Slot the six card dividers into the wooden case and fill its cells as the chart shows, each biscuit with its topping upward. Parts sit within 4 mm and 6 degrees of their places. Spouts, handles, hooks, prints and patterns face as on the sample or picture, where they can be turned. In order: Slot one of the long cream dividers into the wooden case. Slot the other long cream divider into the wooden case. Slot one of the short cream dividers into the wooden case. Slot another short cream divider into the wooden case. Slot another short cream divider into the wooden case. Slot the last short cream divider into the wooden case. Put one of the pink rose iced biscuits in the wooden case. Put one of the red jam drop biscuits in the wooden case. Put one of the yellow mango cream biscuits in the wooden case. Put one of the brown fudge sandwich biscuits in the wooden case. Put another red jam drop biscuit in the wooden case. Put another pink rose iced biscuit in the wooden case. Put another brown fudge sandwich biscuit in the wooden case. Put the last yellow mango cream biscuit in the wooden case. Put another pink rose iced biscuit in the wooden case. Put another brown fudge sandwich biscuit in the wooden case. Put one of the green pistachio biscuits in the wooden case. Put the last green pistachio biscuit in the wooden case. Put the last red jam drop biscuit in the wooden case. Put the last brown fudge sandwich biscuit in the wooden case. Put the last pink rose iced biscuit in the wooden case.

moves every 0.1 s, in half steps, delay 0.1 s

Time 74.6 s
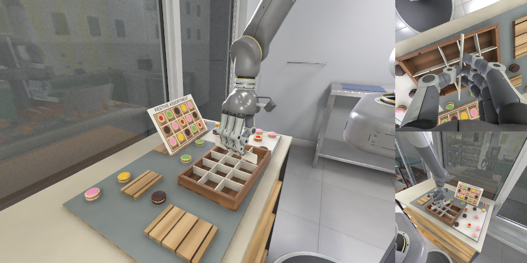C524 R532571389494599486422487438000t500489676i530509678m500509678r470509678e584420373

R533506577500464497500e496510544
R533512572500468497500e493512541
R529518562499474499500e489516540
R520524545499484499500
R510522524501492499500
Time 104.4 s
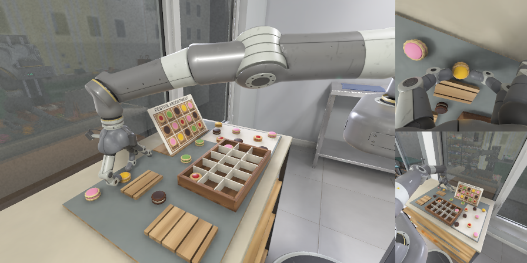C524 R437596381500600500526500596034t500470658i530624657m500527660r470624657e531506358

Rt500502499i500498502m500495499r500498502
Rt500500499i500503497m500499500r500503497
Rt500503499i500503497m500497499r500503497
Rt500505498i500499501m500493497r500499501
Ri500494504r500494505
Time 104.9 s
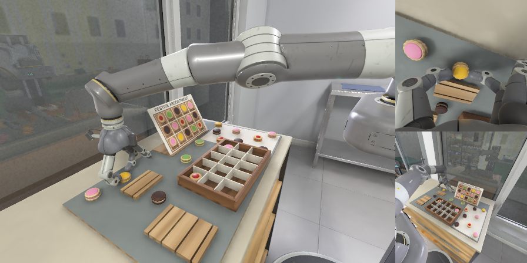C524 R437596381500600500526500596032t500470657i530620661m500526660r470620661e531506358

Ri500493505r500493506
Rt500505499i500493505r500492506
Ri500492505m500493498r500494504
Rt500504499i500492505m500494498r500495503
Rt500503499i500492505m500495498r500496502
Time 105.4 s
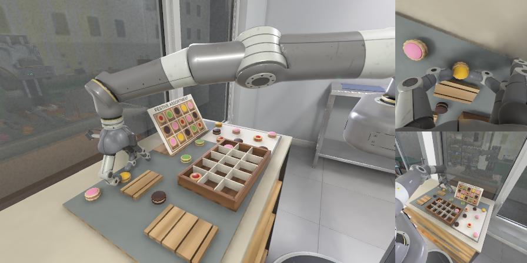C524 R437596381500600500526500596032t500470658i530609669m500526660r470610669e531506358

R500492500i500493504r500496502
R500480500t500502499i500496502m500496499
R503458500500498500500i500500499r500498501
R508438500500496500500i500504497m500497499r500501499
R523426497500494500500i500506496r500503498
